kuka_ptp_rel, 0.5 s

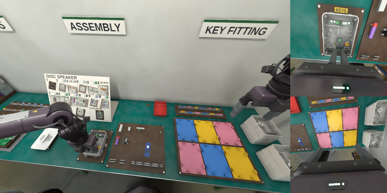R joints -11 132 16 114 -72 38 130, 413 -356 305, 0 0 -100, 0 -100 0, 110. L joints 99 81 -122 130 -71 -14 -43, 308 310 52, -1 0 -100, 1 -100 0, 12. Torso joints 738. Base. Camera 135 9 645, 70 8 -71, 11 -99 0

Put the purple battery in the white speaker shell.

R: PTP_REL {A1 -0.28, A2 0.04, A3 0.01, A4 -0.17, A5 0.14, A6 -0.05, A7 -0.03}
L: PTP_REL {A1 1.84, A2 -15.37, A3 1.80, A4 -3.70, A5 0.30, A6 4.97, A7 11.75}
L: GRIP(25.6)
